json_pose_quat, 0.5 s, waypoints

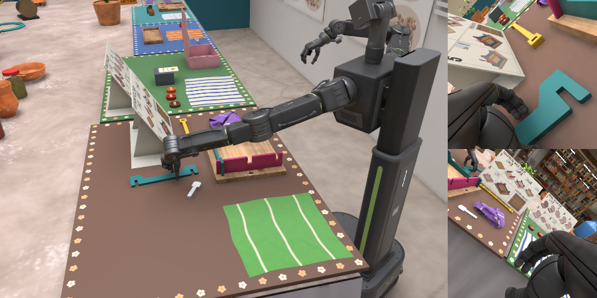R 470 -188 231, 10 15 -98, 56 81 18, 26, tips 13 20 104, 20 58 106, 5 59 105, -8 33 55, -18 33 50. L 416 679 12, 0 0 -100, -91 41 0, 44, tips 13 -11 104, 20 -68 105, 5 -68 105, -8 -34 56, -18 -33 50. Base. Camera -607 1334 851, 64 -57 -52, -67 -74 -2
{"right": {"position": [0.470, -0.188, 0.231], "rotation": [0.024, 0.296, 0.951, 0.085], "gripper": 0.026, "thumb": [0.013, 0.020, 0.104], "index": [0.020, 0.058, 0.106], "middle": [0.005, 0.059, 0.105], "ring": [-0.008, 0.033, 0.055], "little": [-0.018, 0.033, 0.050]}, "left": {"position": [0.416, 0.679, 0.012], "rotation": [0.000, -0.545, 0.839, -0.001], "gripper": 0.044, "thumb": [0.013, -0.011, 0.104], "index": [0.020, -0.068, 0.105], "middle": [0.005, -0.068, 0.105], "ring": [-0.008, -0.034, 0.056], "little": [-0.018, -0.033, 0.050]}, "base": [0.000, 0.000, 0.000]}

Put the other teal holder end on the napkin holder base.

{"right": {"gripper": 0.027, "thumb": [0.013, 0.019, 0.104], "index": [0.020, 0.059, 0.106], "little": [-0.017, 0.033, 0.050]}, "left": {"position": [0.416, 0.680, 0.012], "rotation": [0.000, -0.543, 0.840, -0.001], "gripper": 0.027, "thumb": [0.013, -0.019, 0.104], "index": [0.020, -0.058, 0.105], "middle": [0.005, -0.059, 0.105], "ring": [-0.008, -0.033, 0.055], "little": [-0.018, -0.033, 0.049]}}
